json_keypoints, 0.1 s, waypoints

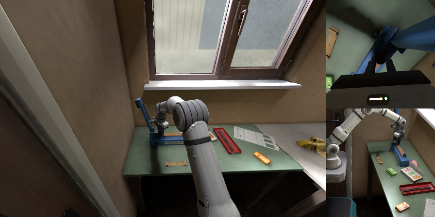R 622 275 103, -1 4 -100, 65 76 3, 27. Camera 13 164 688, 85 13 -51, 15 -99 0
{"arm": {"points": [622.7, 269.6, 222.6, 606.5, 257.2, 102.1, 637.0, 292.5, 103.4]}}

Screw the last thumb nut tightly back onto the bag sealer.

{"arm": {"points": [623.5, 270.0, 222.3, 607.7, 258.4, 101.9, 636.1, 291.4, 102.9]}}
